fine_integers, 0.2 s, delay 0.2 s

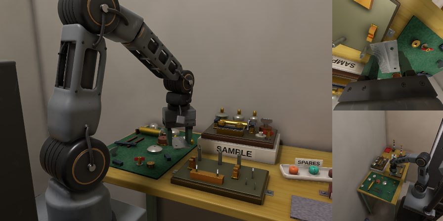R 403 -88 957, 2 0 -100, -62 78 -1, 50. Base. Camera -324 -426 1261, 86 45 -25, 46 -89 -1
40273,-8783,95722,-10342,29472,-27,4989,0,0,0

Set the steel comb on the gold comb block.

35765,-17728,95556,-18620,25087,-238,4208,-1,0,-1
